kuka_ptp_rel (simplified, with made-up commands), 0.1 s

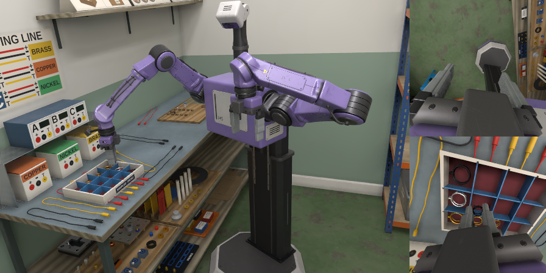R joints 137 -8 -18 92 39 -58 -147, 541 -317 94, 0 0 -100, 66 75 0, 20. L joints 152 77 66 130 -1 -141 111, 317 281 302, 0 0 -100, 0 -100 0, 94. Torso joints 712. Base. Camera 1061 1009 714, -57 -73 -37, -76 64 -8

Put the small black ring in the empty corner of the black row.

R: PTP_REL {A1 -1.19, A2 -0.12, A3 1.19, A4 -2.70, A5 -0.92, A6 -1.28, A7 -1.19}
R: GRIP(0.4)
